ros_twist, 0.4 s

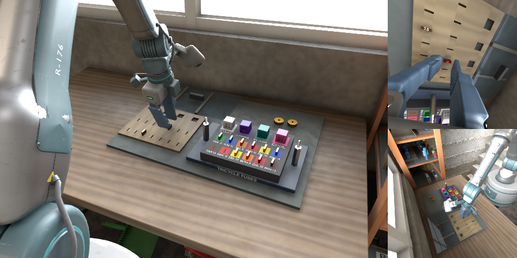R 588 150 54, 19 0 -98, 98 -1 19, 24. Base. Camera -29 -254 559, 71 38 -60, 44 -89 -4

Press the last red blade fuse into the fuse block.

twist: {linear: {x: 0.007, y: 0.000, z: -0.050}, angular: {x: 0.00, y: 0.00, z: 0.00}}
gripper: {position: 0.024}
cmd_vel: {linear: {x: 0.000, y: 0.000}, angular: {z: 0.000}}
